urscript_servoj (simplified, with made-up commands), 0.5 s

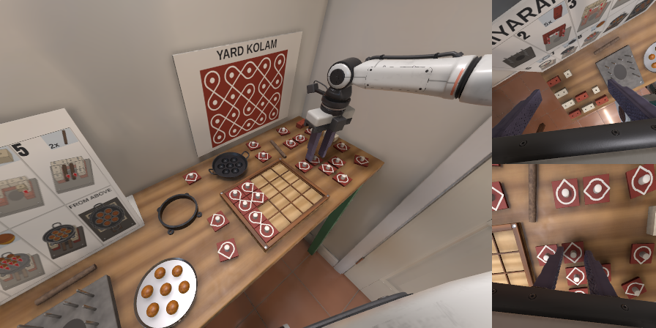R joints 106 51 -119 78 104 -77 16, 531 -375 29, 0 0 -100, 11 -99 0, 40. L joints 31 117 -8 117 123 -100 21, 276 430 238, 0 0 -100, 0 -100 0, 128. Torso joints 329. Base. Head -16 45. Camera 148 -22 450, 68 -19 -71, -27 -96 0
right: servoj([1.8540, 0.8879, -2.0768, 1.3561, 1.8156, -1.3372, 0.2837])
right: rq_move(174)
left: servoj([0.5446, 2.0455, -0.1470, 2.0463, 2.1404, -1.7481, 0.3622])
left: rq_move(0)
set_torso([0.329])
set_base([0.000, 0.000, 0.0000])
set_head([-0.2780, 0.7861])

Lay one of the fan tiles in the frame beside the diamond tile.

right: servoj([1.8453, 0.8873, -2.0774, 1.3592, 1.8093, -1.3269, 0.2889])
right: rq_move(254)
set_base([0.000, 0.000, 0.0002])
